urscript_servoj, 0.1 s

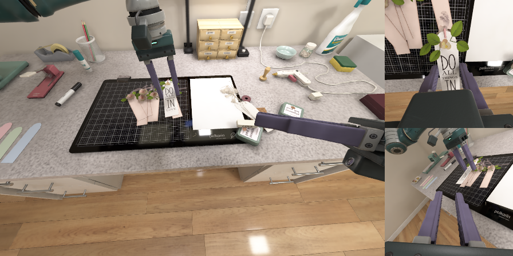R joints 50 26 -79 62 -35 62 -68, 309 42 229, -24 93 -26, 78 3 -62, 22. L joints 20 41 -19 85 54 -92 63, 322 287 130, -2 -18 -98, 79 -61 9, 35. Torso joints 659. Camera 152 47 381, 41 36 -84, 66 -75 0
servoj([0.8655, 0.4453, -1.3774, 1.0840, -0.6145, 1.0829, -1.1846]) # right
rq_move(184) # right
servoj([0.3441, 0.7146, -0.3286, 1.4776, 0.9448, -1.6126, 1.0953]) # left
rq_move(142) # left
set_torso([0.659])

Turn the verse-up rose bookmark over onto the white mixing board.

servoj([0.8101, 0.4748, -1.3661, 1.1483, -0.5648, 0.9787, -1.0795]) # right
servoj([0.3678, 0.6830, -0.2768, 1.5122, 0.9742, -1.6796, 1.2795]) # left
rq_move(143) # left
